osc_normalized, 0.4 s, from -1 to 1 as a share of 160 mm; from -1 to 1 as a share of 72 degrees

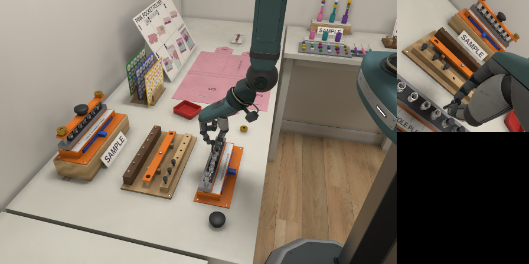R 484 -56 916, 0 0 -100, 99 -16 0, 2, tips 15 33 124, 17 56 126, 6 44 63. Base. Camera 469 657 1486, 6 -79 -60, -100 -8 0

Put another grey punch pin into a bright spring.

[-0.042, 0.012, -0.066, 0.000, 0.000, 0.000, 1.00, 0.000, 0.000, 0.000, 0.000, 0.000, 0.000, 0.000, 0.000, 0.000, 0.000, 0.000, 0.000]
